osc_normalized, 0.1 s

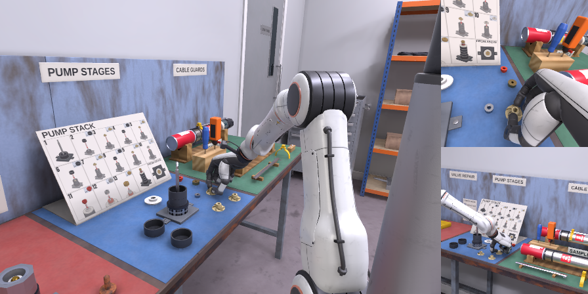R 663 -192 809, 11 36 -93, 96 -27 1, 8, tips 24 45 154, 25 88 156, 9 62 105, -14 57 93, -30 55 84. Camera -103 382 1281, 75 -60 -30, -62 -79 3

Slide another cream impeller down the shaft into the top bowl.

[0.000, 0.000, -0.003, 0.000, 0.000, 0.000, 0.95, 0.000, 0.006, 0.005, 0.003, -0.007, 0.004, 0.000, 0.001, 0.020, 0.000, -0.002, 0.016, 0.002, -0.003, 0.009]
